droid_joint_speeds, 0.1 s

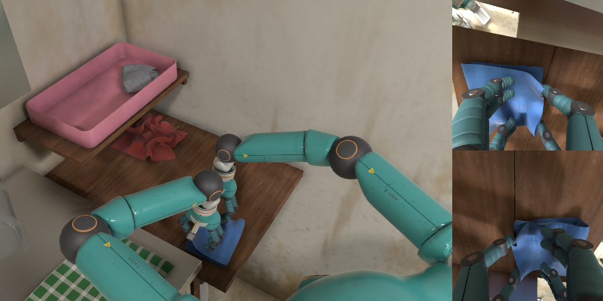R joints 115 14 -105 50 -56 62 0, 558 104 857, -2 18 -98, -64 -76 -13, 42, tips 0 -30 146, 12 29 147, -12 29 146. L joints 93 58 -79 108 -103 81 122, 488 160 856, 13 8 -99, 64 75 15, 42, tips 0 30 145, 12 -29 147, -12 -29 147. Torso joints 444. Base. Camera -221 311 1848, 70 -22 -68, -28 -96 2

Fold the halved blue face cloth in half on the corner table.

[-0.03, -0.13, 0.03, -0.24, 0.03, 0.09, -0.09, 0.67, 0.000, 0.000, 0.000, 0.000, 0.000, 0.000, 0.000, 0.000, 0.000, 0.08, 0.05, -0.12, -0.03, 0.06, -0.10, -0.05, 0.67, 0.000, 0.000, 0.000, 0.000, 0.000, 0.000, 0.000, 0.000, 0.000, 0.003, 0.000, 0.000, 0.00]
